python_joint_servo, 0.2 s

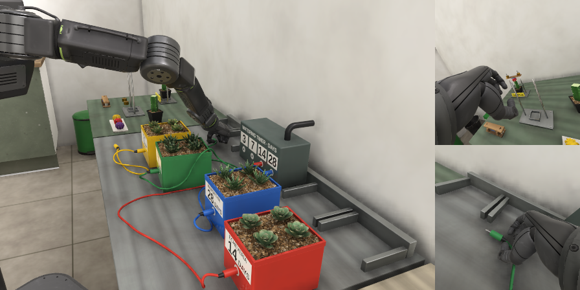R joints 79 46 -123 68 38 -18 111, 636 -343 829, 18 33 -93, 88 -48 0, 10, tips 14 23 90, 14 56 91, 5 37 62, -8 34 55, -18 33 50. L joints 53 77 -66 123 9 -34 96, 553 261 1070, 53 -33 -78, -84 -12 -53, 14, tips 14 -20 91, 14 -58 91, 5 -37 63, -8 -34 56, -18 -32 50. Torso joints 776. Base. Camera -306 -1021 1300, 75 54 -38, 59 -81 1
right.servo_j([1.376, 0.811, -2.148, 1.191, 0.667, -0.308, 1.933])
right.gripper.move(0.010)
right.move_thumb(0.014, 0.023, 0.090)
right.move_index(0.014, 0.056, 0.091)
right.move_middle(0.005, 0.037, 0.062)
right.move_ring(-0.008, 0.034, 0.055)
right.move_little(-0.018, 0.033, 0.050)
left.servo_j([0.932, 1.352, -1.157, 2.154, 0.165, -0.602, 1.669])
left.gripper.move(0.014)
left.move_thumb(0.014, -0.020, 0.091)
left.move_index(0.014, -0.058, 0.091)
left.move_middle(0.005, -0.037, 0.063)
left.move_ring(-0.008, -0.034, 0.056)
left.move_little(-0.018, -0.032, 0.050)
torso.move(0.776)
base.move(0.000, 0.000, 0.000)

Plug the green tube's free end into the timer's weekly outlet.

right.servo_j([1.344, 0.800, -2.127, 1.163, 0.646, -0.298, 1.945])
right.gripper.move(0.011)
right.move_thumb(0.014, 0.022, 0.090)
right.move_little(-0.017, 0.033, 0.050)
left.gripper.move(0.015)
left.move_index(0.015, -0.059, 0.092)
left.move_middle(0.005, -0.037, 0.062)
left.move_ring(-0.009, -0.034, 0.056)
left.move_little(-0.018, -0.032, 0.049)
